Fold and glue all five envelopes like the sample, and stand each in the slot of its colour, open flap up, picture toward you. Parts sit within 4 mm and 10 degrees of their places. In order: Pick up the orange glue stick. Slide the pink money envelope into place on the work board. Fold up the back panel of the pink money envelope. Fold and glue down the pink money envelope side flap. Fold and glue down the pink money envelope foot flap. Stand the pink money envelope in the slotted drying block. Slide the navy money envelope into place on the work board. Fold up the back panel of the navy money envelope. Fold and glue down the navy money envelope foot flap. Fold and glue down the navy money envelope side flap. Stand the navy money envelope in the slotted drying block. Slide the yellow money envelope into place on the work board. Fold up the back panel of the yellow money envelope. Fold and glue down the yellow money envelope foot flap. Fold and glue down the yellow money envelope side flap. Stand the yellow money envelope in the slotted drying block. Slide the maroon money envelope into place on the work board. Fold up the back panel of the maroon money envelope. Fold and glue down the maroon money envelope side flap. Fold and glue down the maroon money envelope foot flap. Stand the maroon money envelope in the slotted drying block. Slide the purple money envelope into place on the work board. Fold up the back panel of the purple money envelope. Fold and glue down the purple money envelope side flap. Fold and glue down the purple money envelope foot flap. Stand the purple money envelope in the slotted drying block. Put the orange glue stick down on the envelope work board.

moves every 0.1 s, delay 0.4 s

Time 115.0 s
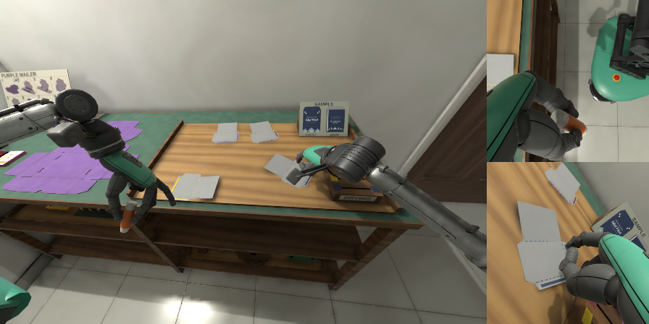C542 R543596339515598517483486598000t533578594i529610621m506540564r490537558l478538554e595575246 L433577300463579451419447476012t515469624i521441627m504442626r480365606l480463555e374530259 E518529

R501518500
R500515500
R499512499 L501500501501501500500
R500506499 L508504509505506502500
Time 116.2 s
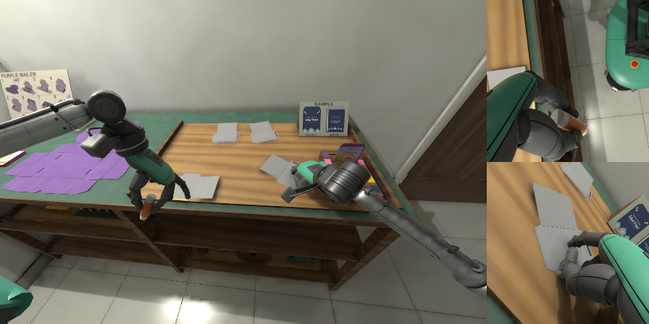C542 R538608337511598517482485597000t533578594i528612620m506540564r490537558l478538554e593581242 L439581309451582471418445482012t515469624i521441627m504442626r480365606l480463555e378534269 E518529

R463502484499497505500 L517511521512513505500
R476502490499498503500 L517511521512514504500
L516510519511513503500
L510506512507508502500
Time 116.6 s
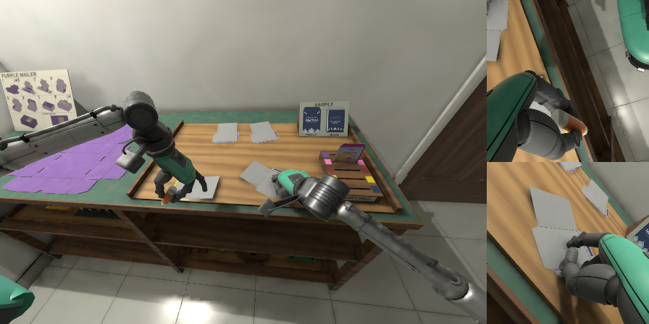C542 R521609330502598518479483596000t533578594i529611621m506540564r490537558l478538554e589585243 L447586319442582496419442489012t515469624i521441627m504442626r480365606l480463555e384539279 E518529

R500501499i500496501
L500500500501501500500
hold
hold
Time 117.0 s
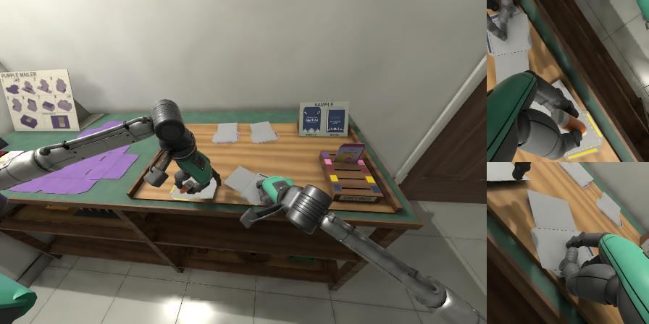C542 R511609326496598518478482596000t533578594i529611621m506540564r490537558l478538554e584587243 L453590329439576520421438494012t515469624i521441627m504442626r480365606l480463555e390544286 E518529

hold
L501507498499499500500
L502514496499498500500
R500502501 L502514498
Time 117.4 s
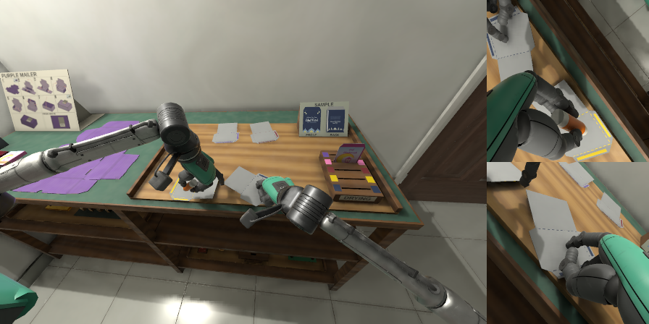C542 R511609326496598518477482596000t533578594i529609621m506540564r490537558l478538554e584587243 L454591330439575524422438495012t515469624i521441627m504442626r480365606l480463555e390544286 E518529

Ri499497501 L502508501
L504503506
L506501512501501500500
L506501525501506499500e510500510
